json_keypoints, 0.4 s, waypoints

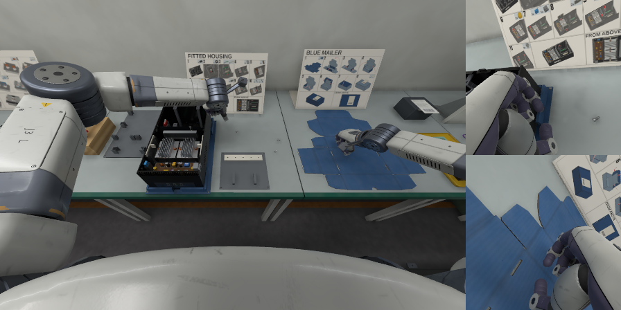R 568 -493 37, 3 -25 -97, 99 14 0, 9, tips 17 30 107, 18 64 108, 6 44 74, -10 40 66, -21 39 60. L 664 44 142, 9 -23 -97, -87 -48 3, 8, tips 18 -30 106, 18 -64 108, 6 -43 74, -10 -40 66, -22 -39 60. Base. Head 0 54. Camera 123 0 609, 58 0 -81, 0 -100 0
{"right": {"points": [564.8, -463.0, 153.7, 554.1, -494.8, 37.5, 582.8, -490.9, 37.4], "thumb": [17.3, 29.9, 106.6], "index": [17.6, 64.2, 107.8], "middle": [6.3, 43.6, 73.7], "ring": [-9.9, 40.0, 66.0], "little": [-21.2, 38.9, 59.8]}, "left": {"points": [652.9, 71.9, 258.4, 651.3, 37.5, 142.6, 676.0, 51.2, 141.7], "thumb": [17.6, -30.3, 106.4], "index": [17.6, -63.9, 107.9], "middle": [6.3, -43.2, 74.4], "ring": [-9.9, -40.3, 66.1], "little": [-21.6, -39.0, 59.8]}, "base": [0.0, 0.0, 0.000], "head": [0.001, 0.949]}

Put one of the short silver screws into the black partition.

{"right": {"points": [564.2, -462.6, 153.7, 553.2, -494.9, 37.7, 583.0, -490.9, 37.6], "index": [17.2, 64.1, 107.6], "middle": [6.3, 43.2, 73.6], "ring": [-9.9, 40.0, 66.2], "little": [-20.9, 39.0, 59.8]}, "left": {"points": [687.9, 22.3, 187.3, 687.4, -12.9, 71.6, 712.4, 1.3, 70.8], "thumb": [17.6, -30.2, 106.6], "index": [18.2, -63.8, 107.5], "middle": [6.5, -43.3, 73.7], "ring": [-9.8, -40.3, 65.3], "little": [-21.3, -38.6, 59.5]}, "base": [0.1, 0.8, 0.001], "head": [0.001, 0.948]}
